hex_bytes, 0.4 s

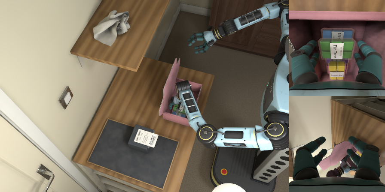R 193 1281 1070, -83 55 -7, 55 82 -13, 54, tips 19 -35 131, 19 35 131, -19 35 131, -19 -35 131. L 110 1466 772, 0 100 0, -94 0 35, 98, tips 19 57 131, 19 -57 131, -19 -57 131, -19 56 131. Base. Camera 1517, -6 86 50, 100 7 0

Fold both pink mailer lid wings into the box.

80080080080080080084380080080080080080080080080080080080080380673780080080043880077A80180088580180087B801800772802800800800
